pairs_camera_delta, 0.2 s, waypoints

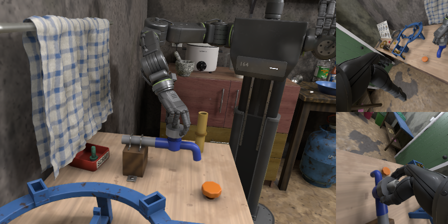R 23 50 732, -8 93 37, 70 32 -64, 49, tips 15 6 105, 20 68 105, 6 68 105, -9 36 47, -18 35 42. L 393 -208 627, -6 93 36, 49 -29 82, 81, tips 13 10 103, 18 -89 104, 3 -89 105, -11 -90 102, -24 -88 86. Base. Camera 1315, 6 -93 -36

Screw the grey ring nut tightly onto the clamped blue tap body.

R: position x=-1 y=+0 z=+1 rotation rx=-2.4 ry=+26.2 rz=+9.6 grip=-15 thumb thumb_x=+0 thumb_y=+30 thumb_z=-5 index index_x=-2 index_y=-17 index_z=-3 middle middle_x=+0 middle_y=-16 middle_z=-4 ring ring_x=+0 ring_y=+0 ring_z=+0 little little_x=+0 little_y=+0 little_z=+0 | L: position x=-1 y=+0 z=-1 rotation rx=+0.0 ry=+0.0 rz=-0.1 | base forward=+0 left=+0 turn_left=+0.0
